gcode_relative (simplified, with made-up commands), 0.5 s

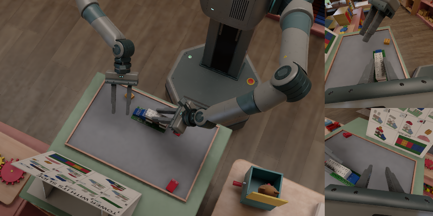R 660 -236 879, 69 26 -68, 35 -94 0, 46. L 606 -93 868, 0 -77 -64, -100 1 -1, 31. Base. Camera 1205 196 2365, -39 -17 -91, -43 90 1

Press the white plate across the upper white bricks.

T1 G91 G1 X1.0 Y-0.1 Z-0.8
T2 G91 G1 X1.3 Y-1.0 Z16.2 A-1.9 B-0.3 C-0.1 S45.6
